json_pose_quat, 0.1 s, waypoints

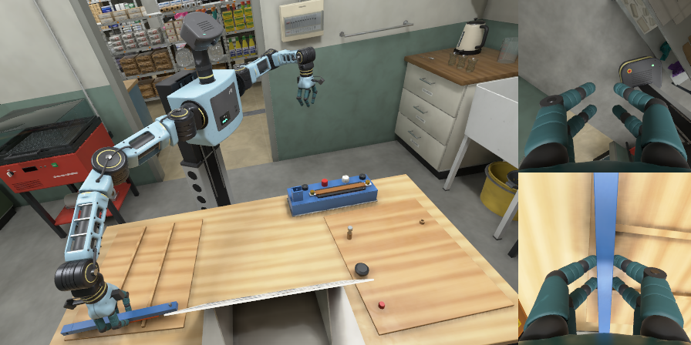R 120 -766 47, -1 0 -100, -55 83 0, 16, tips 19 -16 130, 19 17 131, -19 16 131, -19 -16 131. L 363 338 233, 0 0 -100, -26 -97 0, 24, tips 18 20 131, 19 -20 131, -19 -19 131, -19 20 131. Base. Camera 727 -879 770, -41 69 -60, 90 41 -14
{"right": {"position": [0.120, -0.766, 0.047], "rotation": [0.002, 0.288, -0.958, -0.002], "gripper": 0.016, "thumb": [0.019, -0.016, 0.130], "index": [0.019, 0.017, 0.131], "middle": [-0.019, 0.016, 0.131], "ring": [-0.019, -0.016, 0.131]}, "left": {"position": [0.363, 0.338, 0.233], "rotation": [0.001, 0.991, -0.131, -0.001], "gripper": 0.024, "thumb": [0.018, 0.020, 0.131], "index": [0.019, -0.020, 0.131], "middle": [-0.019, -0.019, 0.131], "ring": [-0.019, 0.020, 0.131]}, "base": [0.000, 0.000, 0.000]}

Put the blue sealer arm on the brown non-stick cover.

{"right": {"position": [0.119, -0.766, 0.048], "rotation": [-0.001, 0.286, -0.958, 0.001], "gripper": 0.001, "thumb": [0.019, 0.009, 0.117], "index": [0.019, -0.018, 0.109], "middle": [-0.019, -0.021, 0.108], "ring": [-0.019, 0.021, 0.108]}, "left": {"position": [0.363, 0.339, 0.233], "rotation": [0.000, 0.991, -0.132, -0.004], "gripper": 0.023, "thumb": [0.018, 0.021, 0.131], "ring": [-0.019, 0.019, 0.131]}}
